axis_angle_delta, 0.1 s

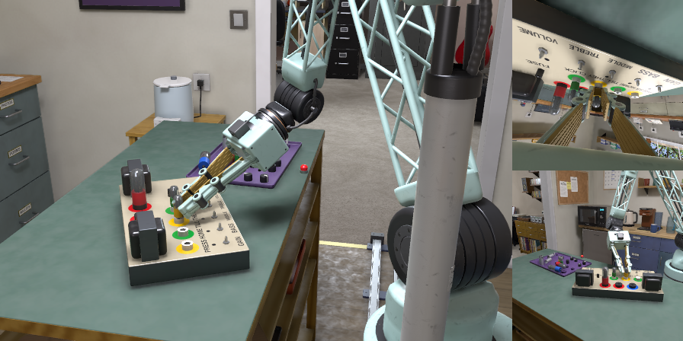R 577 29 86, 31 77 -56, -93 37 -1, 19. Base. Camera -224 803 595, 58 -73 -37, -79 -62 -1

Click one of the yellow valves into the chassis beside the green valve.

position: 0.0 0.0 -0.9; rotation: -0.84 0.53 0.07 1.0; gripper: 0.0
base: 0.0 0.0 0.0
